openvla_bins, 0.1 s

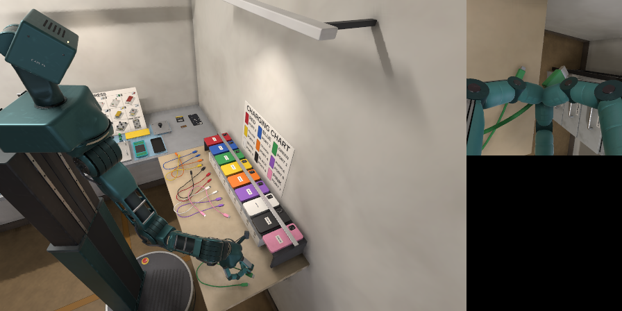R 45 442 867, 50 77 39, 5 43 -90, 0, tips 0 -9 137, 5 3 135, -8 5 137. Base. Camera 1016, 3 -74 -67

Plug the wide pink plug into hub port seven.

136 132 140 130 116 125 11 128 128 128 128 128 128 128 128 128 128 128 128
